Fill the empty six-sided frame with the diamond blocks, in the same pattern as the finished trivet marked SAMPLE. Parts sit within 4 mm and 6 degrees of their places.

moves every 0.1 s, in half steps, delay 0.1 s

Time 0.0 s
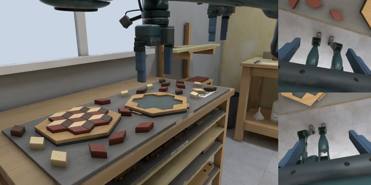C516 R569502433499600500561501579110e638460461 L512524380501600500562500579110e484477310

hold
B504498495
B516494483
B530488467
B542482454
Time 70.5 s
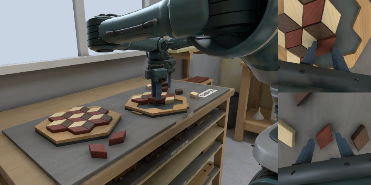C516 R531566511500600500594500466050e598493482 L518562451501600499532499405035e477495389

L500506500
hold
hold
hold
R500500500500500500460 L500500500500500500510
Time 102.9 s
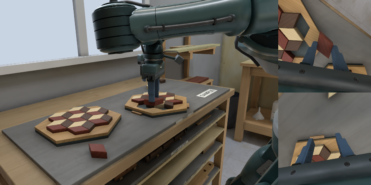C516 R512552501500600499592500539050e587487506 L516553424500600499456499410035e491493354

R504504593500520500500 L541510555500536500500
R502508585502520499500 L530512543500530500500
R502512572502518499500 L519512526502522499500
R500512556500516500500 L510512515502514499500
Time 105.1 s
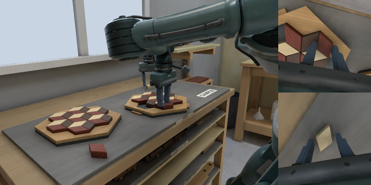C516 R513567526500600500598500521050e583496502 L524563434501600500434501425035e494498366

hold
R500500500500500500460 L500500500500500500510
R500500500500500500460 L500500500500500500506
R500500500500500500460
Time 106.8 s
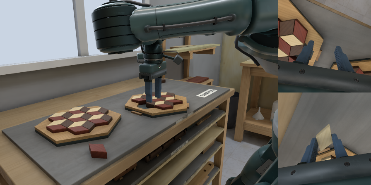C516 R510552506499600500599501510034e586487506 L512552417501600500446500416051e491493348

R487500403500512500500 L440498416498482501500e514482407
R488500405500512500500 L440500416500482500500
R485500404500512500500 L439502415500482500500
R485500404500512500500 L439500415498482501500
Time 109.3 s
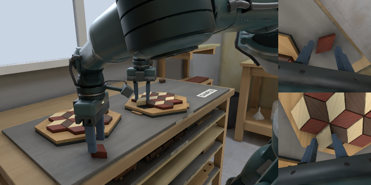C516 R502562445499600499598501481034e567491484 L473566365501600500486500401051e507490302

L502506499
hold
L500500500
hold
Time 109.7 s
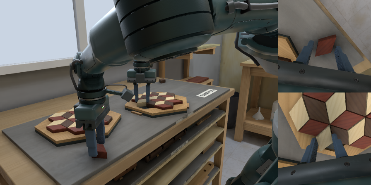C516 R502563445499600499598501481034e567492483 L473567364501600500486500401051e507490302

R500500500500500500510 L500500500500500500460
R500500500500500500506 L500500500500500500460
L500500500500500500460
L500500500500500500463
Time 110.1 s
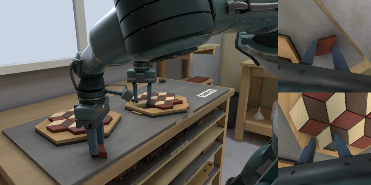C516 R502563445499600499598501481040e567492483 L473567364501600500486500401036e507490302

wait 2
R500498500 L500498500
R500490500 L500488500
R501482502 L501474502
R504472512502498499500 L506462511500496500500
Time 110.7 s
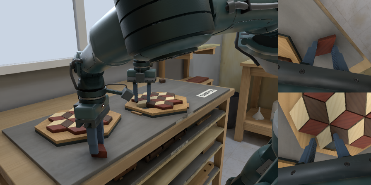C516 R502562445499600499598501481040e567491484 L473566364501600500486500401035e508490301

R508464523502496499510 L510454524500492500500
R513464545504494500500 L520454546500488500500
R518468568504492500500 L529458568500486500500
R525478586505492497500 L540468588500486500500
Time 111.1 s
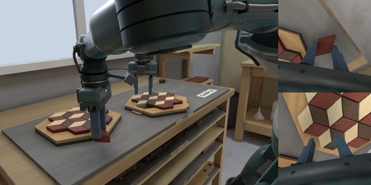C516 R504555451499600501599501484050e569487488 L475557370501600500491500400035e506489303

R528484596505492497500 L544480599500484500500
R527492599506492499500 L545492603500484500500e459502576
R527498599506492499500 L544496601502484499500e463500583
R529500598506492499500 L544498601502484499500
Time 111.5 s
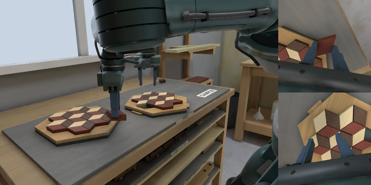C516 R509551471500600505600501490050e578484499 L485552391500600500503500400035e498489317

R530500599504492500500 L545500603500484500500
R528500600504492500500e543492534 L545500603500484500500
R528500600506492499500e540492529 L544502601500484500500
R526500597506492499500e538496525 L543506595502484499500
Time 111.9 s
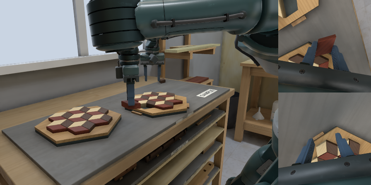C516 R515551493499600509600501497050e588483507 L495552413501600499515499401035e492491338

R527502599506492499500e536496522 L541508589502484499500
R527500599506492499500e535500520 L534510577501486502500
R527498599504492500500e534500518 L527512560501488502500
R529498598504492500500e531498515 L518510538502490499500
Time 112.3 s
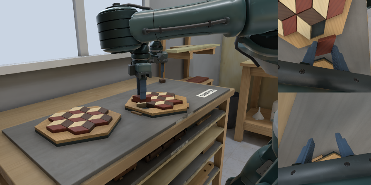C516 R522551518499599514600500504050e598482513 L504554434500600499528499404035e492493361

R527500599507492501500 L510512519500494500500
R527502599507492501500 L502506508500498500500
R526502597507492501500
R527504594507492501500
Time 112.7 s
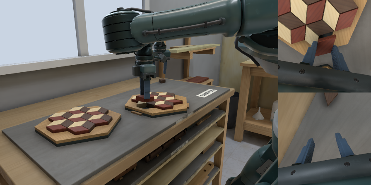C516 R527551537498598518600500509050e602483515 L506556438500600499532499405035e493494364

R524508589505492502500
R521512575504492500500
R515512558504494500500
R508512536504496500500
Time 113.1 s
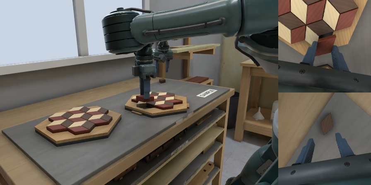C516 R533553556496598522599500516050e604485516 L506556438500600500532500405035e493494364

R504510520503496501500
R502506508503498501500
hold
R500500500
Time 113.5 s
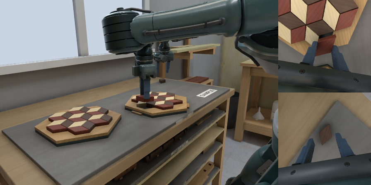C516 R534555562496597524598500518050e603487515 L506556438500600500531500405035e493494364

hold
L500502500
R500510500 L502512499
R499522503 L501520497500498500500
R497532504 L501522497
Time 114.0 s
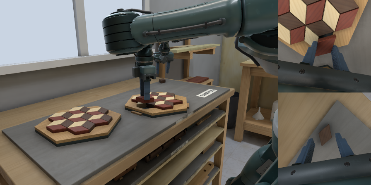C516 R534557562496597524598500518050e603488515 L506558438500600500532500405035e493496364

R499536503 L500520500
R500534500 L501518502
R500530500 L499516503
R498520501 L499512503
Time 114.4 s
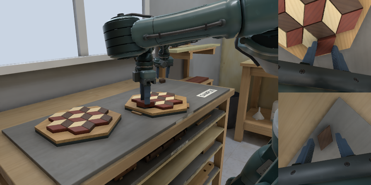C516 R534565562496597524598500518050e601492514 L506562438501600500532500405035e493498364

R500512500 L500510500
R500504500
hold
hold
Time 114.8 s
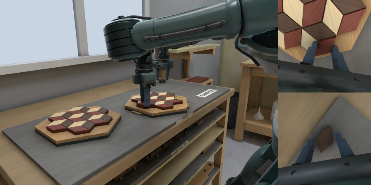C516 R534566562496597524598500518050e600493514 L506563438500600500532500405035e493498365

hold
R500500500500500500460 L500500500500500500510
R500500500500500500460 L500500500500500500506
R500500500500500500460
R500500500500500500461
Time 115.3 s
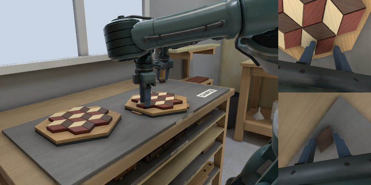C516 R534566562496597524598500518035e600493514 L506563438500600500532500405041e493498365

hold
hold
R500494500 L500494500
R500482500 L500480500
R501468493 L495466496
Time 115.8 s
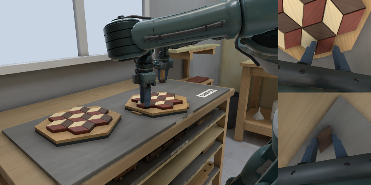C516 R534566562496597524598500518034e601492514 L506562438501600500532500405041e493497364

R501458481500496500500 L486456487
R504454464500490500500 L472452472500500500510
R503456442498486501500 L453454455e490468451
R504464423498484501500 L440466441
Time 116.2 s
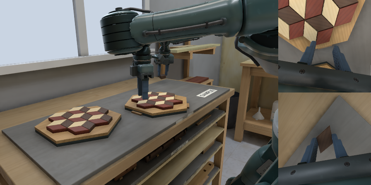C516 R534558558494597524598500522034e606487516 L503554435500600500532500405041e492494361

R505476407500484500500 L430478433
R505488398499484498500 L434492435
R506496395499484498500 L444504446
R505500398497484499500 L462510462
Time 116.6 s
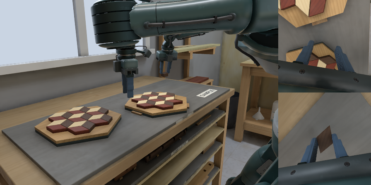C516 R535552539491597523594501533034e614483519 L489549421501600500532500405051e491490346

R505502398498484501500e507488501 L476510476
R505502398500482500500 L487508489
R505500398499482498500
R505500398499484498500
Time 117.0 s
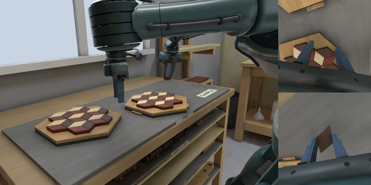C516 R536552516488597522589501545034e615480519 L483551415501600500532500405051e491491341

R505500398500484500500
R505500398500484500500
R505500398498484501500
R505502398498482501500
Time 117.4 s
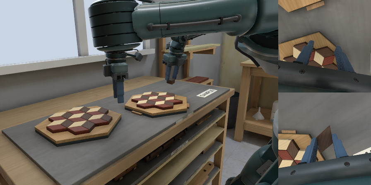C516 R538551494486597520583501556034e610480518 L483551415501600500532500405051e491491341

R505502398500482500500
R504504401499484498500
R504506405499484498500
R503510417500484500500e447498472
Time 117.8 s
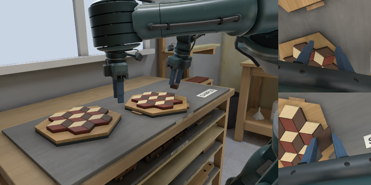C516 R539552468483597517574501567034e597481512 L483551415500600500532500405051e491491341

R502512431498484501500e457504475
R502512452498488501500e469506480
R501514472500492500500e484510491
R500510487e490506494 Le499496503
